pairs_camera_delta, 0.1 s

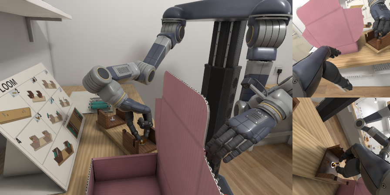R -14 128 602, 20 98 3, 88 -19 44, 6, tips 15 32 124, 16 62 125, 6 43 74, -10 40 66, -22 39 59. L 201 138 471, -38 83 41, 81 8 58, 96, tips 15 12 123, 21 -106 124, 4 -106 125, -13 -107 122, -28 -104 102. Base. Camera 391, 3 -94 -34

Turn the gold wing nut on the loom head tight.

R: position x=+1 y=+8 z=+1 rotation rx=+2.8 ry=+17.1 rz=+2.3 grip=+1 thumb thumb_x=+1 thumb_y=+0 thumb_z=+0 index index_x=+0 index_y=+0 index_z=+0 middle middle_x=+0 middle_y=+0 middle_z=+0 ring ring_x=+0 ring_y=+0 ring_z=-1 little little_x=+0 little_y=+0 little_z=+0 | L: position x=+0 y=+0 z=+0 | base forward=+0 left=+0 turn_left=+0.0
